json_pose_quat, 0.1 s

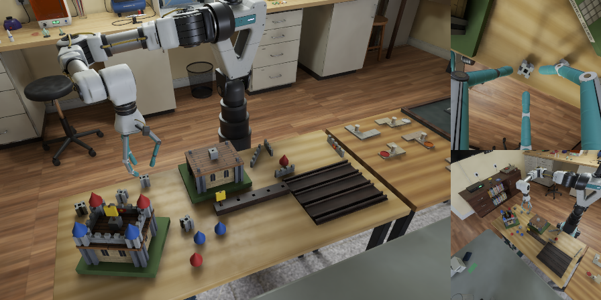R 285 -530 81, 0 0 -100, -23 -97 0, 52, tips 0 -32 199, 28 16 199, -28 16 199. Base. Camera 1082 -665 720, -69 38 -61, 51 86 -4
{"arm": {"position": [0.285, -0.530, 0.081], "rotation": [0.001, 0.993, -0.114, 0.000], "gripper": 0.052, "thumb": [0.000, -0.032, 0.199], "index": [0.028, 0.016, 0.199], "middle": [-0.028, 0.016, 0.199]}, "base": [0.000, 0.000, 0.000]}

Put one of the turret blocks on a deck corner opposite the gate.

{"arm": {"position": [0.284, -0.531, 0.060], "rotation": [0.001, 0.993, -0.116, 0.001], "index": [0.029, 0.016, 0.199]}}
